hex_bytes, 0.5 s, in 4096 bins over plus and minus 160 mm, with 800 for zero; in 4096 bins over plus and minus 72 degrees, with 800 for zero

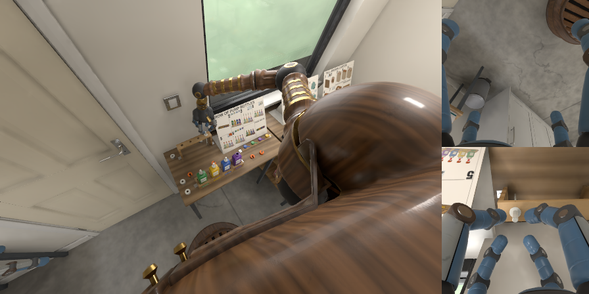R -104 735 661, 0 100 0, -96 0 28, 44, tips 0 -32 179, 32 0 179, 0 32 179, -32 0 179. L -611 543 -94, 0 100 0, 82 0 57, 195, tips 0 110 179, 110 0 179, 0 -110 179, -110 0 179. Base. Head -35 55. Camera 1737, 0 82 57, 100 0 0

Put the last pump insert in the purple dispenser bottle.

7F180098F7F07F77F2DA18008797FD78F8007F480078F7FC85F8008018037FF801800800800000800800800800800800800800800800800800800800800800800
